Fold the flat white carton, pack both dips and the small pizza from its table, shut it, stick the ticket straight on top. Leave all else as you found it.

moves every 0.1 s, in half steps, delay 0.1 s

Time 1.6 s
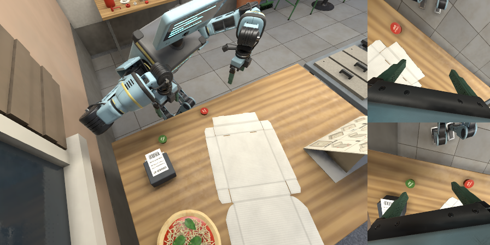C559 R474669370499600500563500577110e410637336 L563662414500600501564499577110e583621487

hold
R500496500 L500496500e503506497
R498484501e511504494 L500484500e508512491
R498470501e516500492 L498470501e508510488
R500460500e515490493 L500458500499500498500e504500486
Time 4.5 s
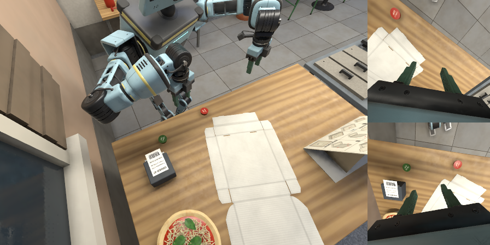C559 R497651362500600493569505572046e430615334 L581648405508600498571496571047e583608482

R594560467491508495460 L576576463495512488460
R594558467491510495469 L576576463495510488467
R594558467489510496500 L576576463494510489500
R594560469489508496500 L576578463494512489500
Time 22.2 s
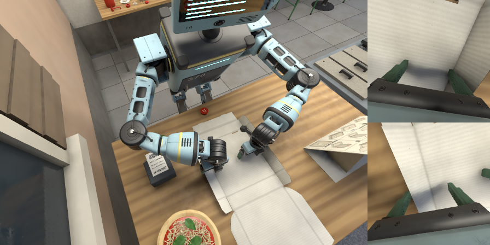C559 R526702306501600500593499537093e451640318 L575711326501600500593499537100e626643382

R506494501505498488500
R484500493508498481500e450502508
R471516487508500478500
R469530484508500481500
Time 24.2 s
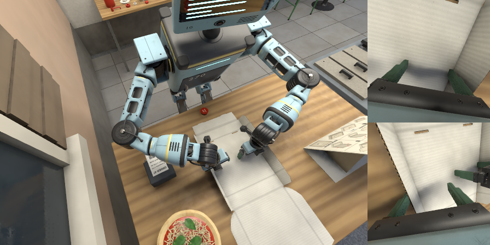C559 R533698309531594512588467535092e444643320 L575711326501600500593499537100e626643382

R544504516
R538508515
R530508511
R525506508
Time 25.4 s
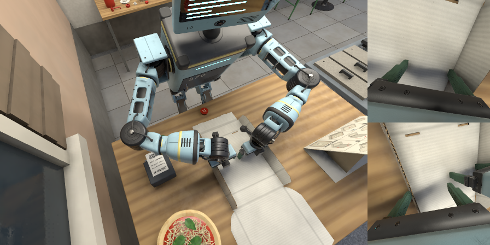C559 R536695310519598508591480537090e450640318 L575710326500600501593499537100e627643382

R486468473490500526500 L517416486498500501500
R513480466492500519500 L531428475
R526488463494500515500 L540442467
R527490457495500512500e557478497 L542448460499498498500
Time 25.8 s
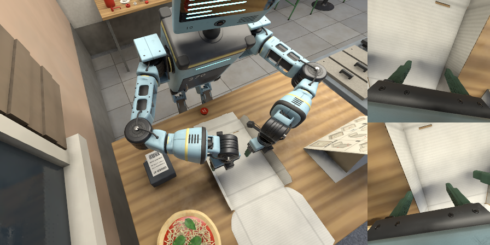C559 R537690303503600502592496538084e460634317 L580694321500600500593500537084e628634382

R521496431488500505500e543480498 L551468440492498496500
R515502402482500497500 L562492421485500494500
R512506386481500492500 L568504410481500492500
R514506385481500492500 L567506408481500492500e476496483
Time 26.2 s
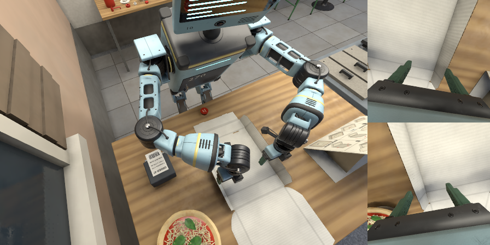C559 R541690284503600492593500538084e468632317 L593690306503600491593500538084e626632380

R512506386480500491500 L569506407481500492500e469498481
R512504395481500492500 L564504414481500492500e465502480
R507504432486500496500 L539506447488500495500
L515502480
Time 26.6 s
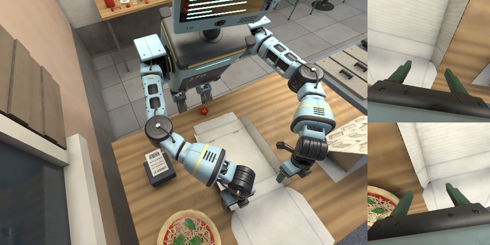C559 R543690264508598480593500538084e476632318 L606691290508598480593500538084e619632376

hold
hold
hold
hold
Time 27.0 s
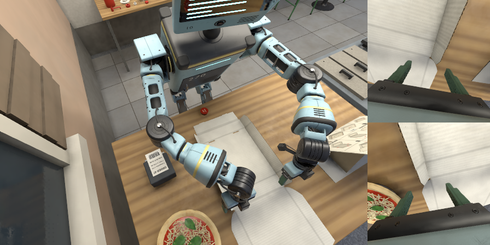C559 R543690264508597479592500538084e476633318 L606691289508598479593500538084e619632376

L500502500
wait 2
L499502498
hold
L498502501
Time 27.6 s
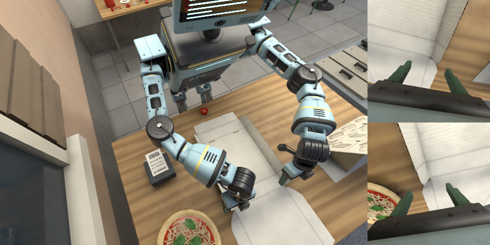C559 R543691264508597479593500538084e476633318 L606691289508597479593500538084e619632376

hold
R500504500 L500504500
R503524500 L503524500
R504546502 L506546501
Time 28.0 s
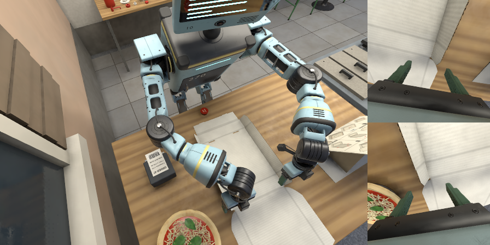C559 R543692264508597479593500538084e476634318 L606693289508597479593500538084e619633376

R505558503 L507558499
R507552502500502500460 L506552498499502498460
R504532502500502500460 L503532500499502498460
R500510500499500498460 L501510502500500500460
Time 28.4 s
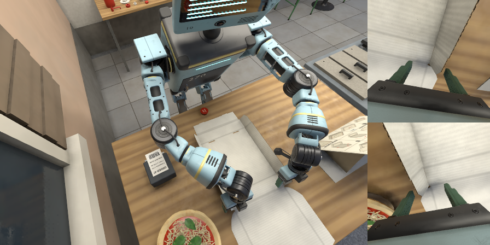C559 R544703264508597479593500537061e478639319 L607704289509597479593500537066e618639376

R499500498500500500460 L500500500500500500460
R500502500502500499460 L499502498500500500460
R504502502502500499467 L497502500500500500463
R501502502500500500500
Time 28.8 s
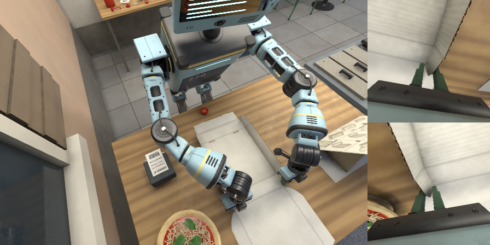C559 R544702264509597479593500537005e478639319 L607704289509597479593499537009e618639376

hold
L499500498
hold
R503502503500496500500 L496500498498504501500
R511502507500470500500 L486500496498530501500
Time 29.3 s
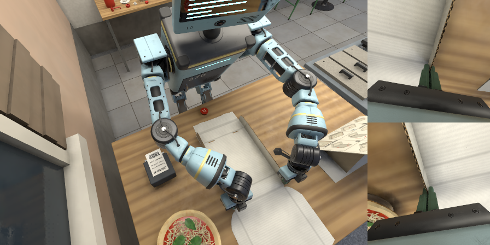C559 R544702264508597479592500539002e478639319 L607704290509597479593499536002e618639376

R521502513500442500500 L474500493498558501500
R525502518500428500500e499500498 L469500494500572500500e497500500
R522502521500424500500 L467500498500574500500e500498500
R519502523500424500500 L470500504498574501500e503504500
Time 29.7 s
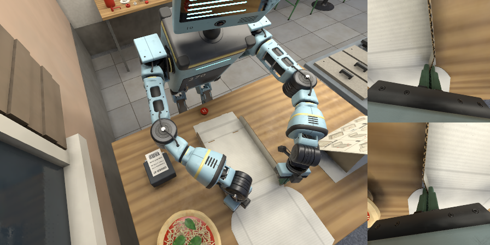C559 R549702268517597485563501577002e477639319 L601704289498598478599500488002e618639376

R516502526500426500500 L472500507498574501500e501506502
R512502527500426500500 L473500512499574498500e499504498
R506502529500426500500 L474500516499576498500e499504498
R501504530500426500500 L478500521499576498500
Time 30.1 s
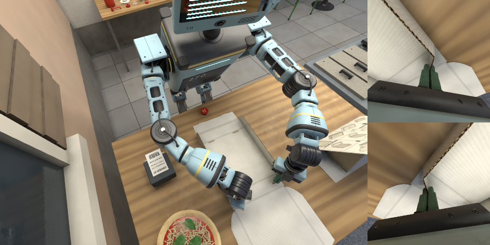C559 R552702274522597497513500599002e477640319 L595704291486597482578500437002e618640376

R499504530500424500500 L482500522499574498500
R494504528500424500500 L486500524500574497500
R489504527498426501500 L490502526500574497500
R485504526498426501500 L494502528500576497500
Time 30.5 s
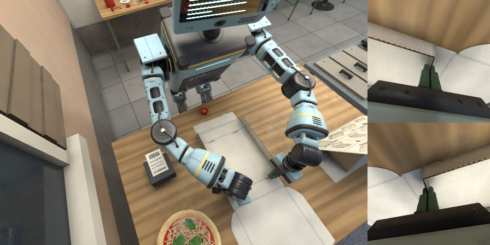C559 R551702280521597509458500591002e478642320 L591704297478597492533500406002e618642376

R481504524498426501500e504496499 L499502530500576497500e497494497
R477504519498426501500e504492499 L503502529500574497500
R474504516498424501500 L506502529500574497500
R472504513498424501500 L511502530497574497500
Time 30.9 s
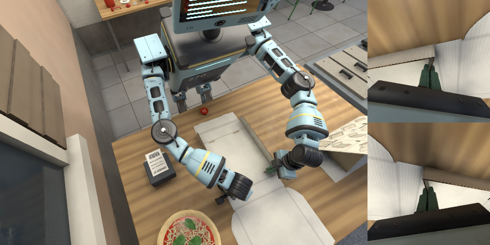C559 R547702285513597519416501555002e478641320 L591704303477597505478500403002e617641376

R469504510498426501500 L514502527499574498500
R468504505497426503500 L518502524499574498500
R470504501497430503500 L519502520499572496500
R479504499497450503500 L514502514497550497500
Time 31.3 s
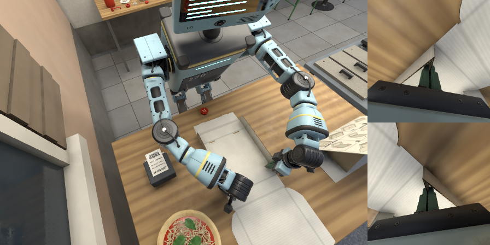C559 R540702287501597523400500504002e479641320 L594703309483597516430500428002e617641375

R490504498497474500500 L508502506499526498500
R496504498497488500500 L504502502499514498500
R497504497
R497504497497494500500 L500502500499506498500
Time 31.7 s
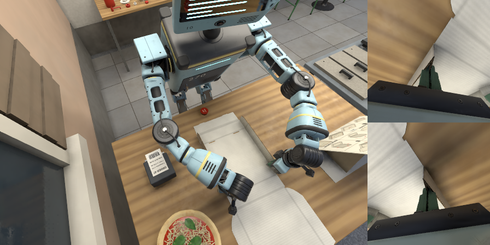C559 R539702287499597524400501492002e479641320 L595703310485597518422500437002e617641375

hold
R497504497497494503500 L501502502500506500500
R497504497497494503500
R497504497497494500500 L503502500500506500500
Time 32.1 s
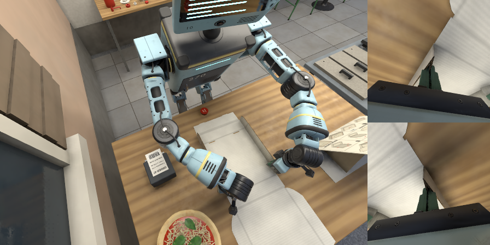C559 R539702287498597523401500489002e479641320 L596703310485597518421499439002e617641376

R497504497497494500500 L503502500500506497500
L503502500500506497500
R497504497497494503500
L503502500500508500500
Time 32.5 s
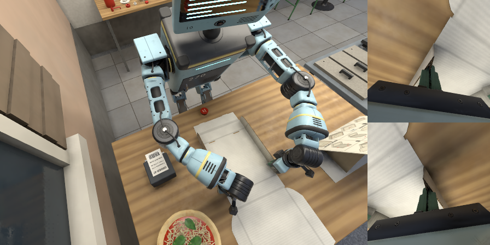C559 R538702287498597523401501487002e479641320 L596703310486597518420500440002e617641375

R497504497496494501500
hold
hold
R497504497498494501500e502492499 L503502500500506497500
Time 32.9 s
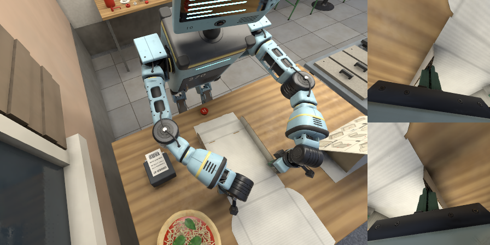C559 R538702287497597523401501486002e479641320 L596703310486597518419499441002e617641376

L504502502500508497500e500492497
R496504498497492503500
L504502502500508497500
R496504498497492503500 L504502502500510497500
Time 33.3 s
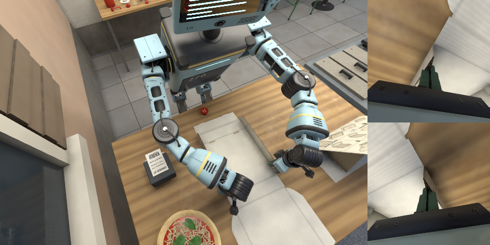C559 R538702287497597523401501485002e479640320 L596703310486597518418499442002e617640375

hold
R495504497498492501500 L504502502502508499500
L504502502502510499500
R495504497497492503500
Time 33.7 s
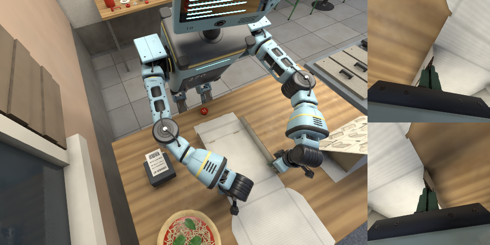C559 R538702287497597523401501483002e479640320 L596703310486597518417499444002e617640375

R495504497497490503500 L504502502500510497500
R495504497497490503500 L505502503
R495504497497490503500 L505502503502510499500
L505502503502512496500
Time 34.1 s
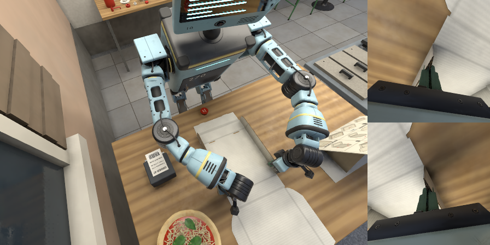C559 R538702287497597523402501481002e479640320 L596703310486597518416498446002e618640376

R495504497497490503500
R495504497497490503500 L505502503502510496500
R493504495497490503500 L507502502502512499500
R492504496497490503500
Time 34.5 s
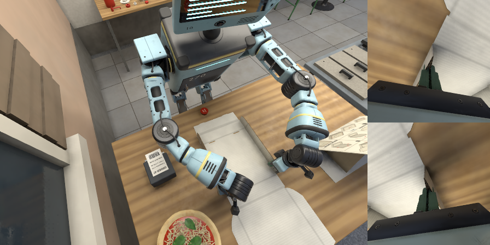C559 R538702287497597523402502479003e479640320 L596703310487597518415498448003e617640375

R495504497497496503519 L504502502503506497519
R509504498497526505500 L496502495503476497500
R517502499497556505500 L488498489503444497500
R520478502500550503500 L484474487502448499500
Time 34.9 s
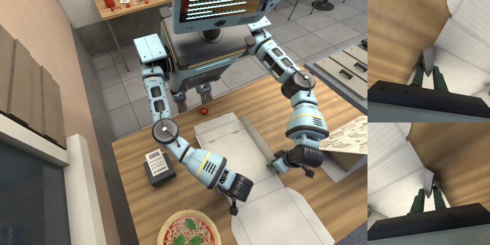C559 R540703287500597523400500499022e479641320 L595704309484597516427499432022e617641376

R513446500500530500500 L488446492502470499500
R506422501 L496424498e510456502
R498420504498502501540 L497420505500498500540
R486448527496494501540e461470491 L490448532497506500540
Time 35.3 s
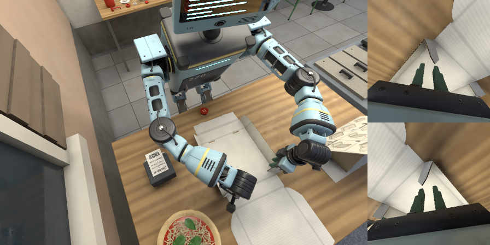C559 R541688287503598522401500512030e477634319 L594689308483598514437500422022e620633376

R473486556494486499540e430488490 L483486561495514497540
R463506575494482499540 L478506580493518495540
R456506585492480499500 L473508593493520495532
R453508593492478499500 L469510601493522495500e556500550
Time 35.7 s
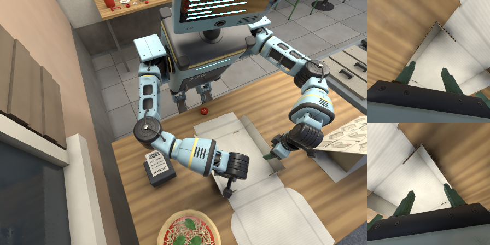C559 R534687301501599516400501500084e461633317 L589688324488599511428499430080e633634386

R452508596492478499500 L467508605493524495500
R454508598492478499500 L468508606495524494500
R452508596492478499500e447496508 L470510605493522495500
R452508596492476499500 L469510604493522495500
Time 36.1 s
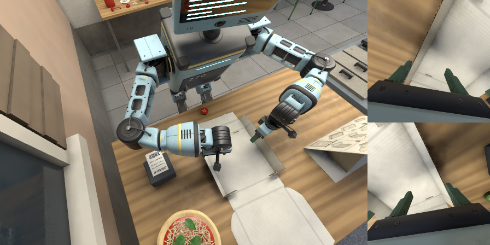C559 R523688322500600509401501484084e447634318 L582689346494600506417498444083e642634395

R454508598492476499500 L467510605493524495500
R452510599492478499500 L468510606492524494500
R452510596492478499500 L470508605492522494500e511500517
R459508583492482499500 L474506588495518494500
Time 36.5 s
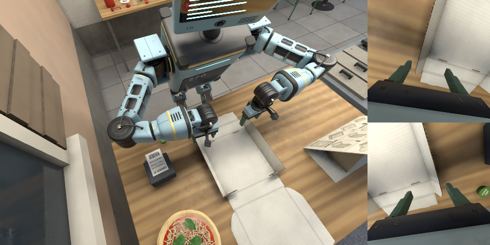C559 R513690343500600502406501467084e440635320 L575691368499600500409499459083e646634401

R477504545496490501500 L487504547499510498500
hold
L500502497
hold
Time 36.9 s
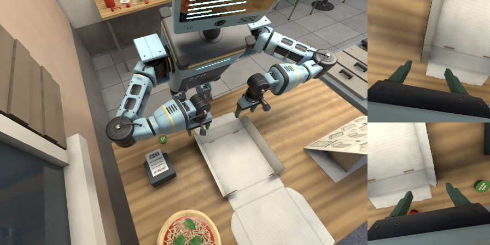C559 R510691349500600500407500463084e440635320 L573691374500600500407500463083e646635401

hold
hold
R501524502 L500524500
R501548502 L500546500
